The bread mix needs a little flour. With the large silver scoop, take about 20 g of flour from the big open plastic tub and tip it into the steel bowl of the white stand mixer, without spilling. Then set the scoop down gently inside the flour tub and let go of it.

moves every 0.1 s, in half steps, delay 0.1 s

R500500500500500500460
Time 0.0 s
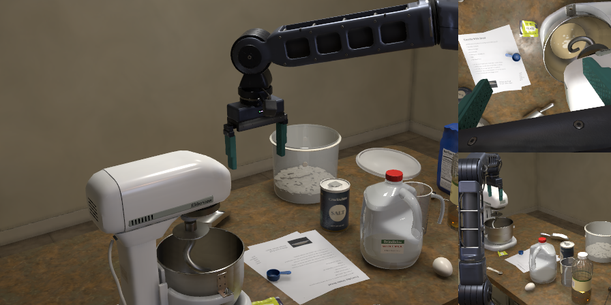C522 R508623549500600500414500449110e629554520

R505500504500502500460
R511500509502504501460
R524500521503508502500
R537502531506512502460
R546506549508518503460
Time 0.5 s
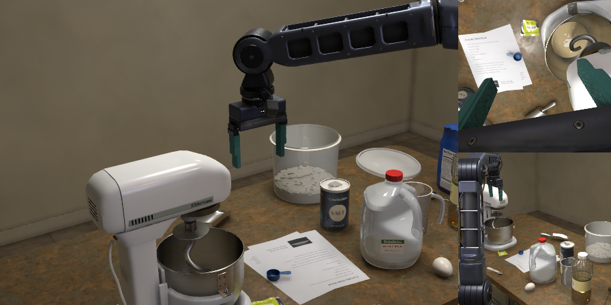C522 R509623550500600501413500451087e631554520

R551514565512524504469
R547526583515530504500
R543536594518536504500
R531550606522540502500
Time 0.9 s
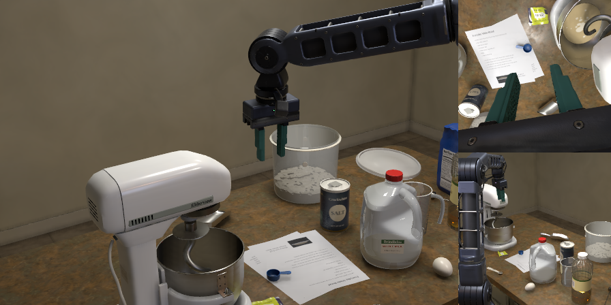C522 R516625559498600506408500461038e637552520

R518564613522542502500
R504574615524544501500
R495580620524546501500
R489582618524546501500
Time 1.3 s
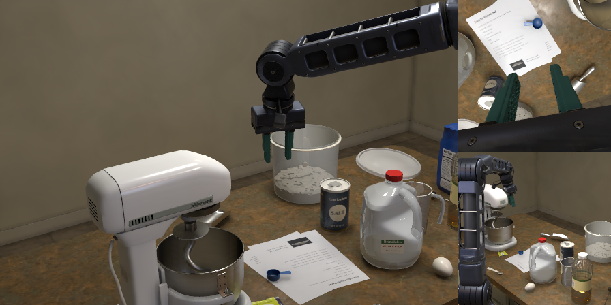C522 R520634576500598517401503483038e635553522

R488584620524546501500
R484584617524544501500
R480584614523544500500
R469584608521540499500
